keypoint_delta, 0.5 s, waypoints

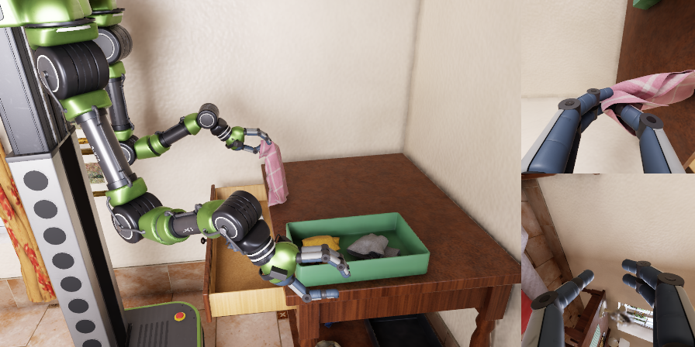R 120 530 599, 94 32 -13, 33 -94 7, 40, tips 0 -29 145, 12 28 147, -12 28 146. L -5 523 1345, 97 22 11, -22 97 -2, 0, tips 0 5 145, 12 -2 146, -12 -4 148. Base. Camera 1542, -2 43 90, 100 5 0

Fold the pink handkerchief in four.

R500500500t500500500i500500500m500500500 L477466463501494498499495507t500469478i500523485m500528483
